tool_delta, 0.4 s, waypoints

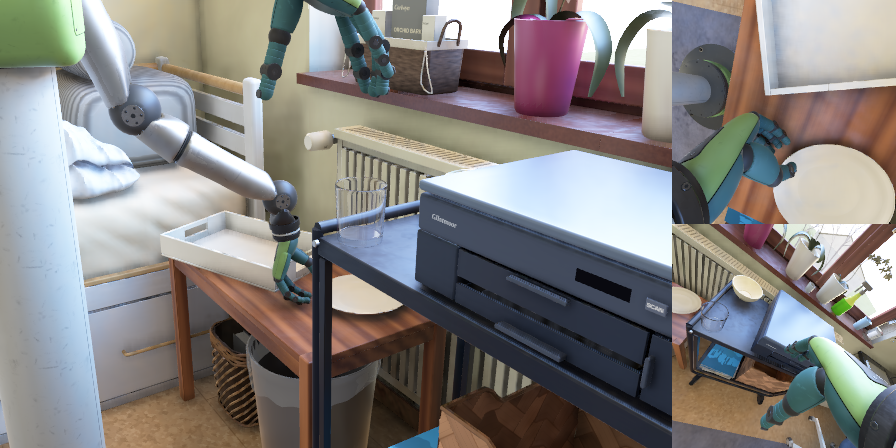R -16 93 686, 0 100 0, 91 0 42, 96, tips 15 -12 123, 21 106 124, 4 106 125, -13 107 122, -28 104 102. L -43 615 1293, 72 69 -2, 69 -72 0, 30, tips 15 -27 125, 21 -70 126, 3 -74 127, -12 -68 122, -27 -70 109. Camera 1130, 0 34 94, 100 -1 0

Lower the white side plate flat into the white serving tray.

R500500500 L507500513495502499499t500501500i500503499m501499500r500499500l500501500
